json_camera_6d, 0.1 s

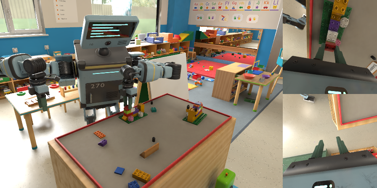R -483 64 944, -2 93 38, 70 28 -66, 42. L -81 71 1137, -3 92 38, 69 29 -66, 30. Base. Camera 598, 2 -92 -38
{"right": {"position": [-0.483, 0.064, 0.944], "rotation": [0.713, -0.252, 0.654, 0.701, 0.282, -0.656], "gripper": 0.042}, "left": {"position": [-0.081, 0.071, 1.137], "rotation": [0.719, -0.247, 0.650, 0.695, 0.292, -0.658], "gripper": 0.030}, "base": [0.000, 0.000, 0.000]}

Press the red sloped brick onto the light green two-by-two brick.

{"right": {"position": [-0.483, 0.064, 0.944], "rotation": [0.713, -0.252, 0.654, 0.701, 0.282, -0.655], "gripper": 0.042}, "left": {"position": [-0.081, 0.077, 1.140], "rotation": [0.719, -0.248, 0.650, 0.695, 0.292, -0.658], "gripper": 0.000}, "base": [0.000, 0.000, 0.000]}
